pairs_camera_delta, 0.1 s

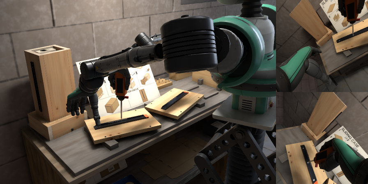R -79 -20 1112, -3 92 38, -89 -20 41, 36, tips 2 18 123, 21 66 125, 4 71 126, -12 75 122, -28 82 110. L -165 83 896, 4 92 38, 64 27 -72, 96, tips 15 12 123, 21 -106 124, 4 -106 125, -13 -107 122, -28 -104 102. Base. Camera 1454, -3 -92 -38

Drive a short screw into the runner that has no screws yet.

R: position x=+2 y=-2 z=+1 rotation rx=-0.1 ry=+0.0 rz=+0.1 grip=-14 thumb thumb_x=+4 thumb_y=+23 thumb_z=-5 index index_x=-1 index_y=-12 index_z=-4 middle middle_x=+0 middle_y=-8 middle_z=-3 ring ring_x=+0 ring_y=-3 ring_z=-1 little little_x=+0 little_y=+0 little_z=+0 | L: position x=+2 y=-2 z=+1 rotation rx=-0.1 ry=+0.0 rz=+0.1 | base forward=-6 left=-22 turn_left=-1.3
